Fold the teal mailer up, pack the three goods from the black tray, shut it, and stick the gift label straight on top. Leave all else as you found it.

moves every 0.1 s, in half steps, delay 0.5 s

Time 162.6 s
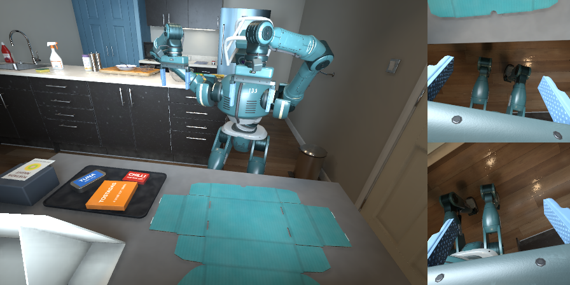C528 R457550478500600500406500535110e425520542 L529551409500600499406500535110e593509447

hold
R500496500 L500496500
R500484500e500482500 L500484500e500484500
R500466500e500466500 L500466500e500466500
R500452500e500456500 L500452500e498456501
R500448500e502456499 L500448500e497456502
R500452500e502456499 L500452500e498458501
R500460500e500460500 L500460500e500460500
R500462500e500460500 L500462500e502460499
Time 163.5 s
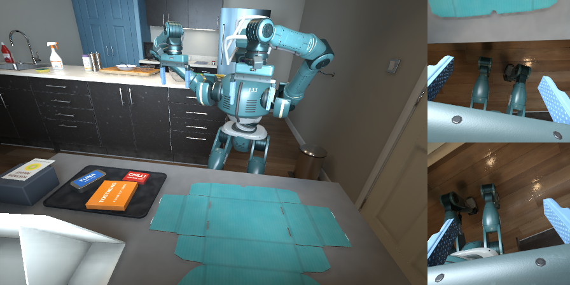C528 R456548478500600500406500535110e425518542 L529548409500600500406500535110e593508447

R500460500e500460500 L500460500e500460500
R500460500e500460500 L500460500e500460500
R500466500e498462501 L500466500e502460499
R500480500e497470502 L500480500e505468496
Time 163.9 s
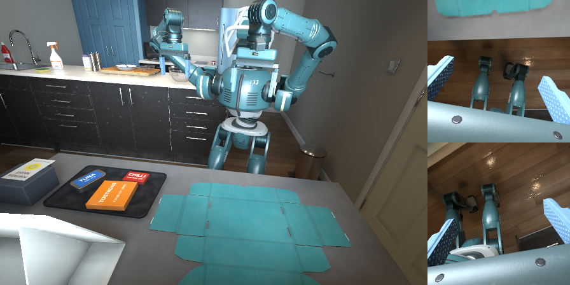C528 R456537478500600500406500535110e426509542 L529538409500600499406500535110e592499447

hold
hold
hold
hold
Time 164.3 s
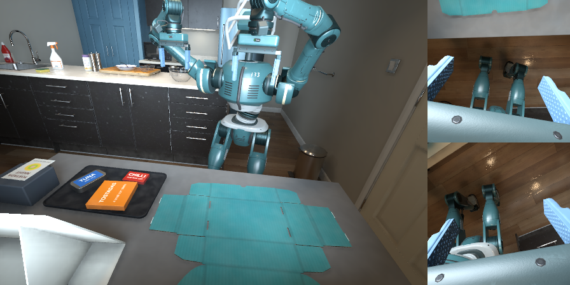C528 R457528478500600500406500535110e426500542 L529529409500600499406500535110e592490447

hold
B501502502
B503507511
B506515524
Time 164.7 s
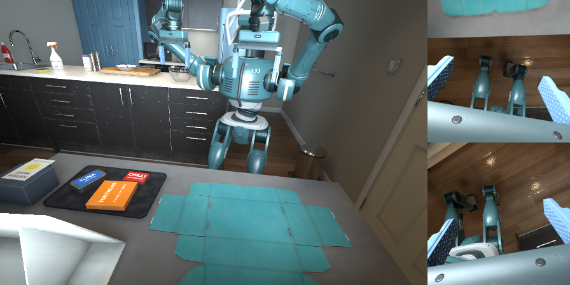C528 R456527478500600500406500535110e425496542 L529528409500600500406500535110e593486447

B509522535
B511528543
B512532549
B512532550
B511529546
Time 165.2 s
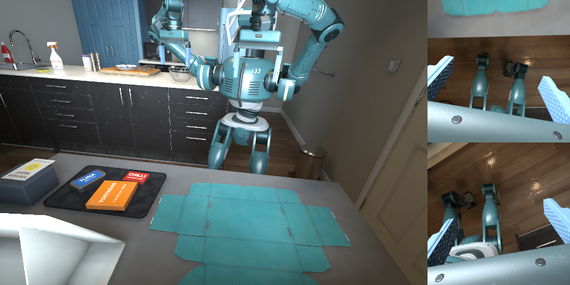C528 R458527477500600500406500534110e426496540 L531528408500600499406500534110e595486446

B509524539
B507518528
B504510516
hold
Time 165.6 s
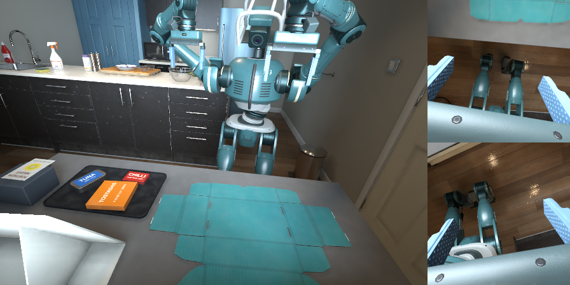C528 R475527458500600500402500522110e435496517 L556528399500600499402500522110e614486445

hold
hold
hold
hold
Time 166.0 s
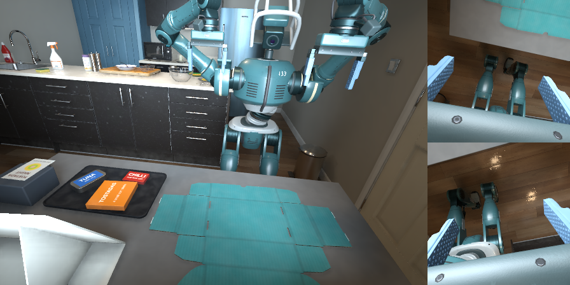C528 R493527442500600500400499510110e447496496 L581528393500600500401500510110e633486446

hold
hold
hold
R506502498500502497500
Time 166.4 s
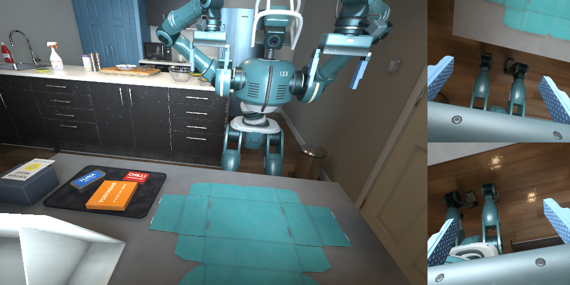C528 R494527442500600500400500509110e447496495 L582528393500600499400500509110e634486447

R515506493501504492500
R527508489502508483500
R539510485504514476500
R550512483507518469500
R562512479509522463500e493520475
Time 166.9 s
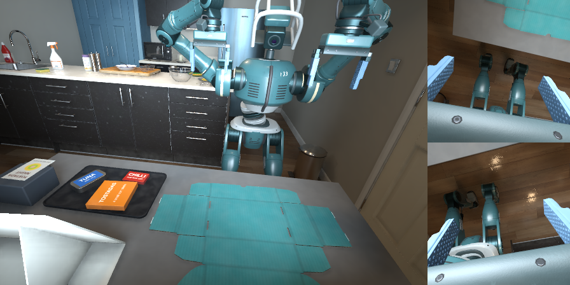C528 R494527442500600500400500509110e447496495 L582528393500600499400500509110e634486447

R572506475511528456500e492526471
R578500470517536451500e492526471
R583492466525542445500e491530469
R585482459533548439500e490534467
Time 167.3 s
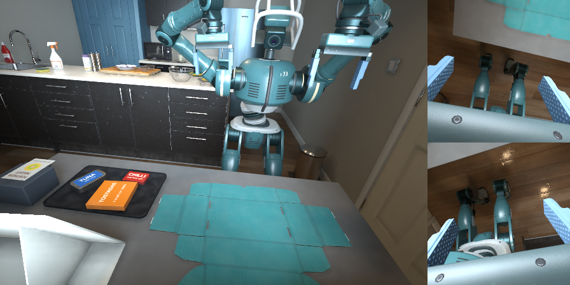C528 R500528440511599502402511515110e447497493 L582528393500600499400500509110e634486447

R580472450542552434500e490540467
R572462439553558431500e490546467
R558454424563562428500e490550467
R539452406572564426500e489554470
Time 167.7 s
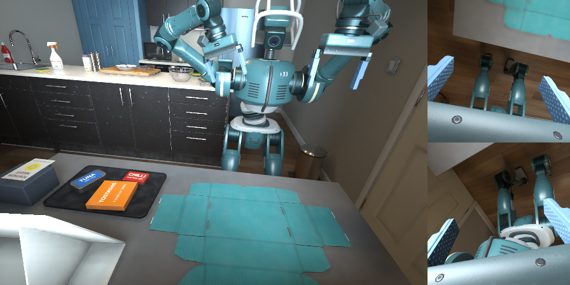C528 R513530435537593505412534533110e446502487 L582528393500600499400500509110e634486447

R514456388582566423500e489558473
R486466371593568420500e488562479
R459482360598566418500e491564479
R434504351602564416500e492564483
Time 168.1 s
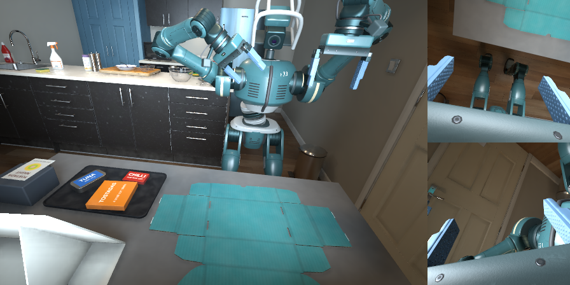C528 R531525426576565507451550572110e444510479 L582528393500600499400500509110e634486447

R413526352600562417500e495560487
R399544361596560418500e499552486
R391558370590560417500e502548486
R389566386584560419500e503544488
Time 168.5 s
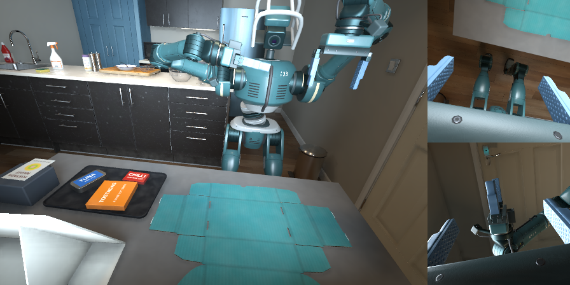C528 R537515402598511483517497598110e443521473 L582528393500600499400500509110e634486447

R393574406578558421500e506542485
R401578425572554426500e509538483
R407580443564552430500e512536483
R422584462561550432500e512528483
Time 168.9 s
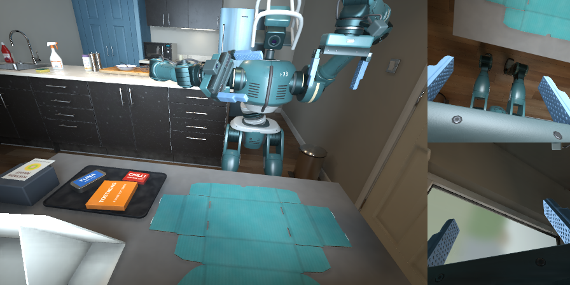C528 R520518370578486439527419553110e442533469 L582528393500600499400500509110e634486447

R432588477558550434500e514526482
R445586492553546441500e515528481
R458586505549542446500
R468584515547540450500
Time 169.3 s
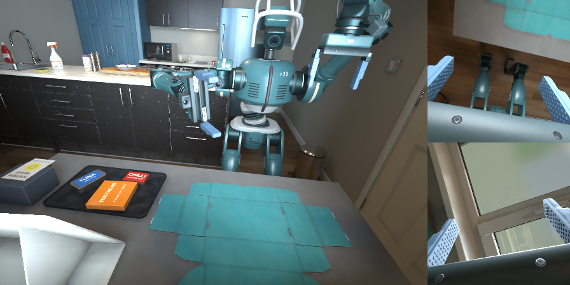C528 R498533348540498408481402493110e443541466 L582528393500600499400500509110e634486447

R478580520546538454500e515522483
R487572525542534460500e513522487
R493566531539530465500e511518489
R496554531533524471500e508514494
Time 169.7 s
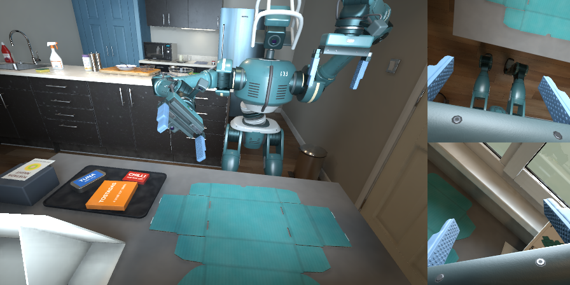C528 R483552342513529405432433471110e446548462 L582528393500600499400500509110e634486447

R499546528530520477500e508512494
R502538526525518480500e508512494
R503528520519514485500
R502520516513510490500
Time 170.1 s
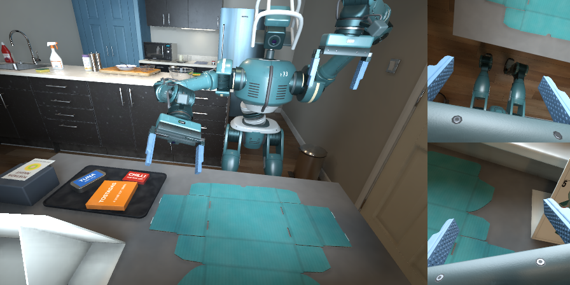C528 R478569346504557418407472476110e449552460 L582528393500600500400500509110e634486447

R502510509508504497500
R501504504503502498500
hold
R500500500
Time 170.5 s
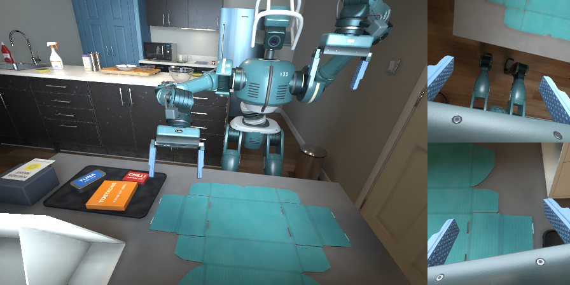C528 R478580352504573432401494488110e450555458 L582528393500600499400500509110e634486447

hold
hold
L499502498
L494506495500498503500
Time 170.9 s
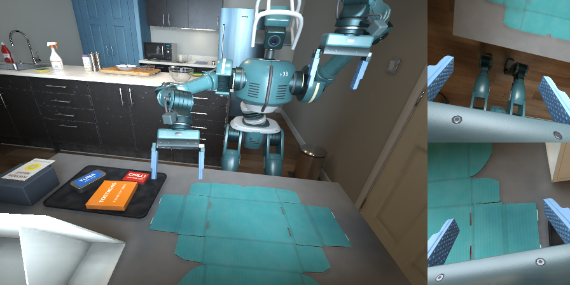C528 R478583354505578437400500492110e451556458 L582528393500600499400500509110e634486447

L485512491499498508500
L477516487499496511500
L470522481498494517500
L462526477499494521500
L457532470498492524500
L449534467497488528500e501520482
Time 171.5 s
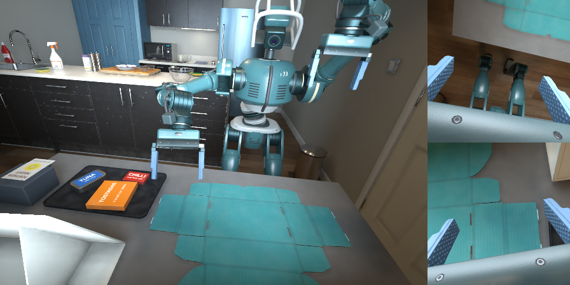C528 R478583354505578437400500492110e451556458 L582528393499600499400499509110e634486446

L443534466499484534500e502522480
L434532468502480539500
L425528469507472545500
L413520476515464552500
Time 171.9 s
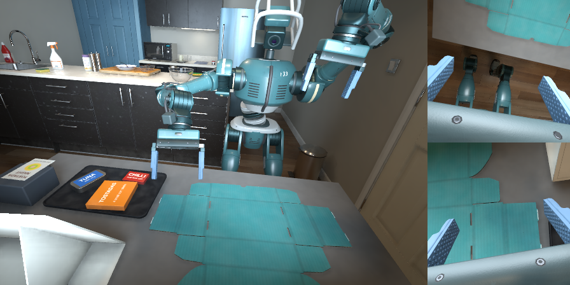C528 R478583354505578437400500492110e451556458 L575533389487599498401487505110e635489443

L405508483526456556500
L405494483535450561500
L413482479543446565500
L423476473553442568500
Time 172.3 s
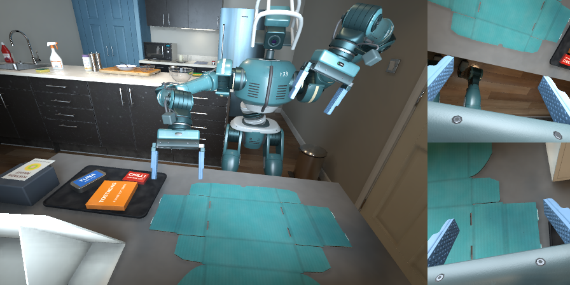C528 R478583354505578437400500492110e451556458 L563540382464593495407464494110e635495438

L436470464561440569500
L453468453568440571500
L472472441575438573500e516564478
L493478432577438572500e515566481
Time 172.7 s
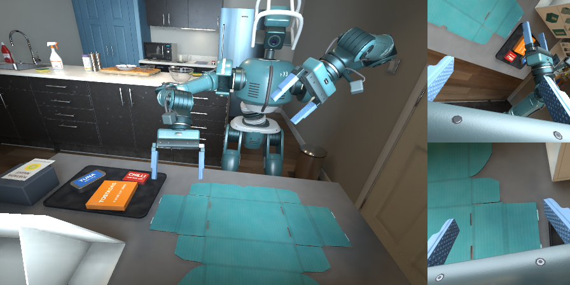C528 R478583354505578437400500492110e451556458 L543542377432573493436435459110e636504432

L513484426583440574500
L533486421591442581500
L548484419598442586500
L559486423599446591500e508544494
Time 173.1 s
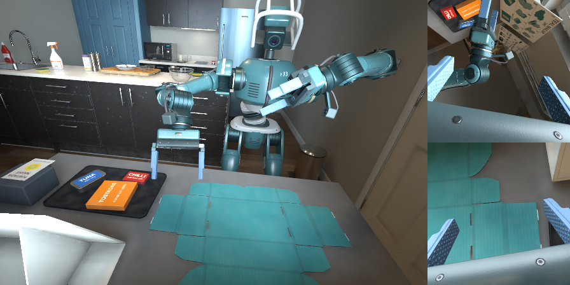C528 R478583354505578437400500492110e451556458 L529536369409536481497447416110e638514428

L567496430598450593500
L573514438596452590500e509538498
L575534447594454589500e507532499
L573550461589454585500e507534499
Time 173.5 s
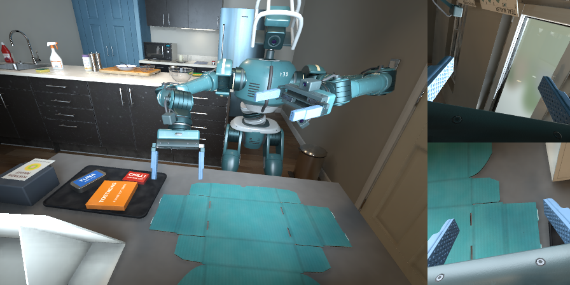C528 R478583354505578437400500492110e451556458 L532532354413505451549519415110e641527424

L570564473586454580500e506534501
L566572487581454574500e507528499
L562584498577452567500e503530500
L559588507574452559500e503526500
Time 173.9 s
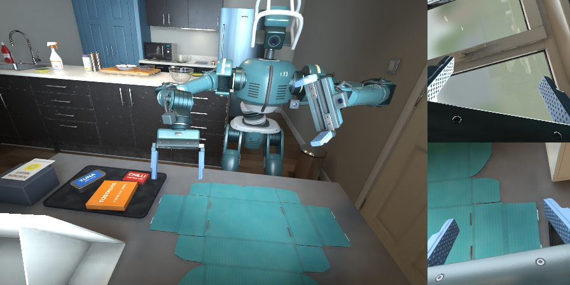C528 R478583354505578437400500492110e451556458 L544531340434499425536587467110e643536424

L556594517571452549500e505526504
L552592525568454538500
L542582531559462530500
L533572535551466523500
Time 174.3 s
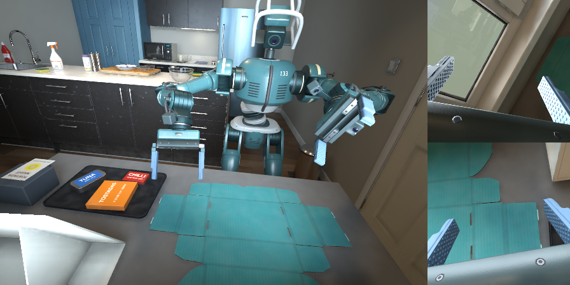C528 R478583354505578437400500492110e451556458 L562546333460525412467586539110e645543424

L528560536546470517500
L520546535538476513500
L515538532533482510500
L511528524525486509500
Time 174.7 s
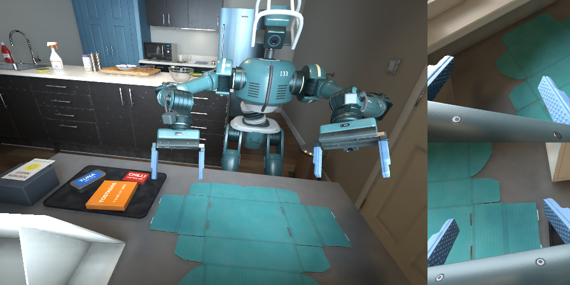C528 R478583354505578437400500492110e451555458 L574565336476558422424539552110e645548424

L508516517516490505500
L505508509
L500502503503500500500
hold
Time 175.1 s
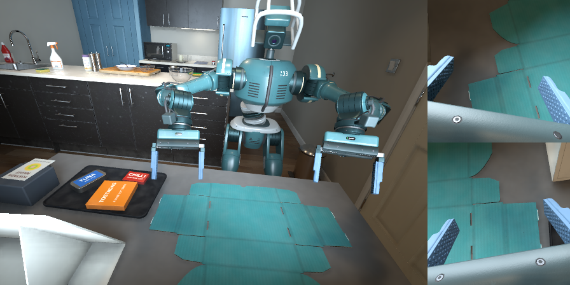C528 R478583354505578437400500492110e451555458 L580578344481578441410509542110e646552425

L500500500500500500500
hold
R499506496500500500460 L500506497500500500460
R496522485500500500460 L501522484500500500460
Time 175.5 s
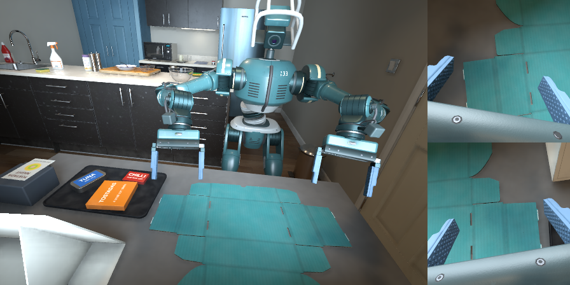C528 R478583354505578437400500492110e451555458 L582583348482585450406500535110e646553425

R494536477498500501460 L500538474498498501460
R493542472498500501460 L499546470498498501460
R493542472498500501460 L499544470497498500460
R493542472497502500460 L501542472497500500460
R493542472497502500460 L501542472498500501460
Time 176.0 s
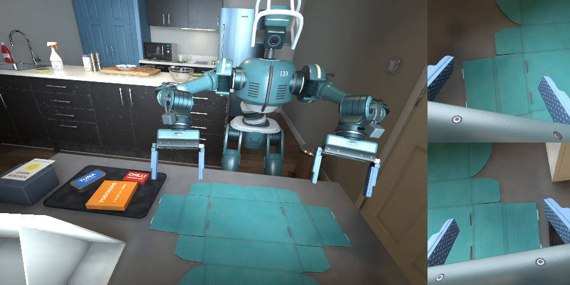C528 R478583354505578437400500492109e451556458 L582583348481585450406500535110e646553425

R493542472497502500460 L499542473500498500460
R493542472497500500460 L499544473500498500460
R493542472497500500460 L499544470497498500460
R493540472498502501463 L501542469497498500463
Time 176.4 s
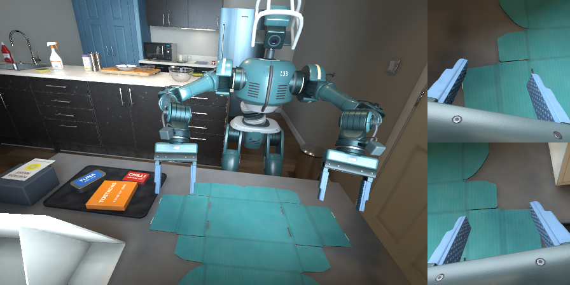C528 R477591348505577437400500492073e455559455 L582592342482584450406500534074e642557424

R493540472498502501500 L501542472
R494536477 L500536477498498501500
R497520487497500500500 L500522487
hold
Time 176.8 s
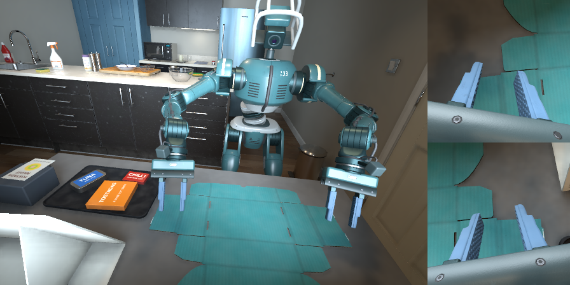C528 R475601342504576435400500493037e460562452 L582602336482584449406500533038e637560424

hold
R500500500
R499504498 L500506500
R499516498 L498520501
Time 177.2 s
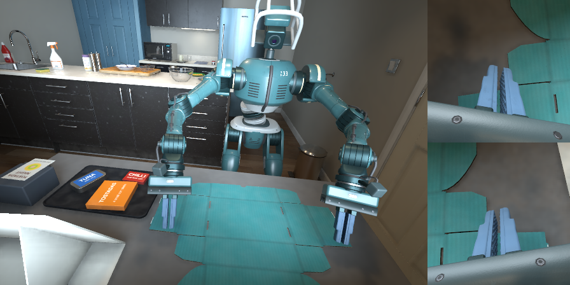C528 R474610336503575434400500494001e467565447 L582611330482584448405500532002e630563423

R499524498 L498534501
R499528498 L500538500
R500526500 L500532500
R500524500 L500528500
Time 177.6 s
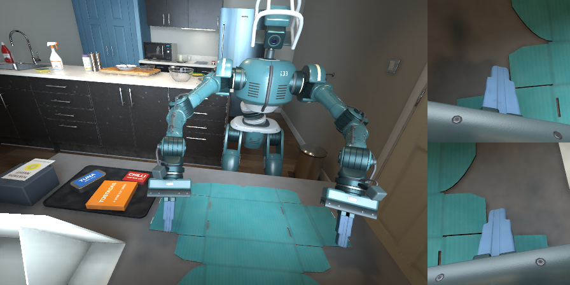C528 R474610335504575433400500494000e467565447 L582611330482583448405500532000e629563423

R498520501 L500526500
R500512500 L500516500
hold
L500512500
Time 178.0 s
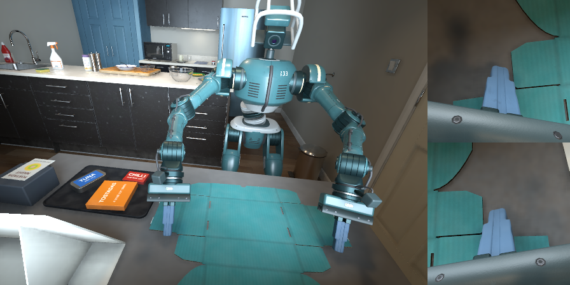C528 R473614335504575434400500494000e469567446 L582618330482584448405500532000e628566424

hold
R502508503 L498510504
R510506513 L493508513502502499500
R517504528503500500500 L489504529e528504503
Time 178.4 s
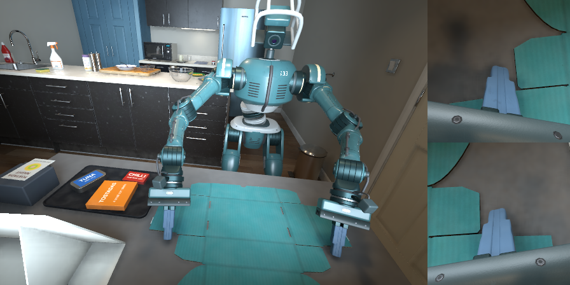C528 R473617335504574433400500494000e470568446 L582621330482583447405500532000e627567424

R521504547506498501500 L494504548e553506509
R518504559507496499500e448500541 L508506559e567514514
R517504568507496499500 L518506565503500500500
R518504572508496501500 L520508565504502499500
R518504572508494501500 L520510568
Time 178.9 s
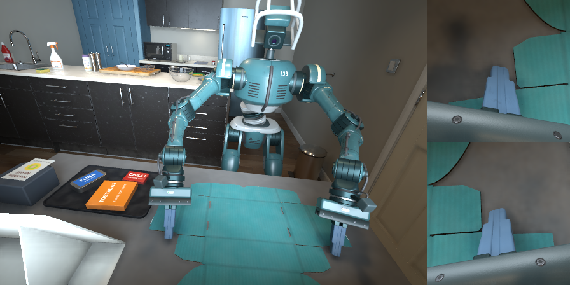C528 R474617336503574433400499495000e469569447 L581621331482583447405501533000e628568425

R518504572508494501500 L521512570
R520506571508496501500 L520512568506500498500
R519508569508496501500 L519512566
R519508569510494500500 L519514566
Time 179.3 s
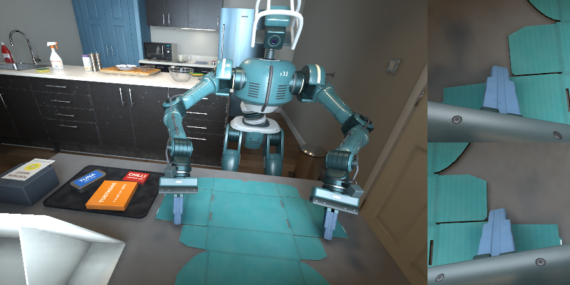C528 R478617347505576436400500493000e458569456 L582620341482583447406500533000e641570428

R519506566509494498500 L519512564
R518506562507496499500 L518512559506502498500e537496522
R516506556508496501500 L517512555
R514506550508496501500 L515514549
